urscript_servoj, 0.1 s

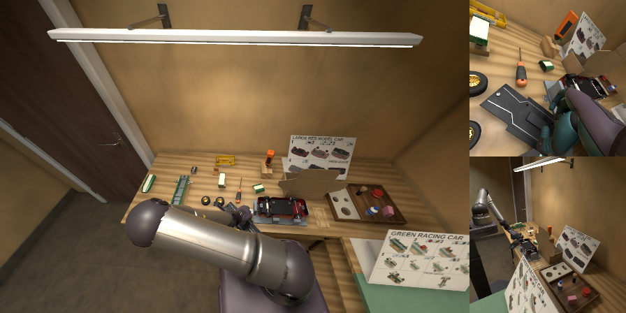R joints -69 72 -31 127 47 -7 61, 350 58 63, 0 0 -100, 61 -79 0, 21, tips 16 22 106, 17 72 108, 7 44 74, -10 41 66, -21 39 59. Torso joints 861. Base. Camera 20 144 926, 67 -10 -73, -15 -99 0
servoj([-1.2031, 1.2651, -0.5478, 2.2238, 0.8270, -0.1244, 1.0685])
rq_move(200)
set_thumb([0.016, 0.022, 0.106])
set_index([0.017, 0.072, 0.108])
set_middle([0.007, 0.044, 0.074])
set_ring([-0.010, 0.041, 0.066])
set_little([-0.021, 0.039, 0.059])
set_torso([0.861])
set_base([0.000, 0.000, 0.0000])

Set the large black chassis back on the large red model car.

servoj([-1.1993, 1.3162, -0.5303, 2.1865, 0.8510, -0.1197, 1.0867])
set_little([-0.021, 0.039, 0.060])
set_base([0.000, 0.000, -0.0001])
